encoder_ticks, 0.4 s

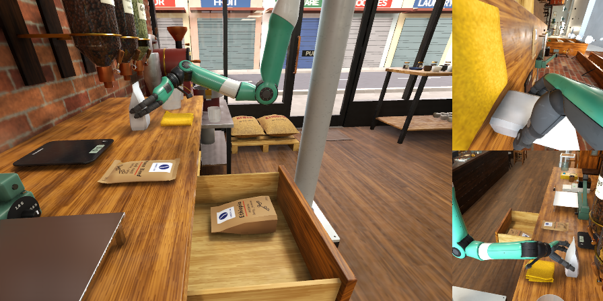R joints 10 2 108 52 -68 -125, 671 63 954, 86 3 -50, -4 100 0, 99, tips 21 -5 154, 29 113 155, 5 116 155. Camera 383 953 1182, -7 -90 -44, -100 8 -1
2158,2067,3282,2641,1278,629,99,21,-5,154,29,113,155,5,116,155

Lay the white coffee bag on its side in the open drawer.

2156,2067,3283,2640,1278,631,42,23,32,155,29,86,153,6,102,154
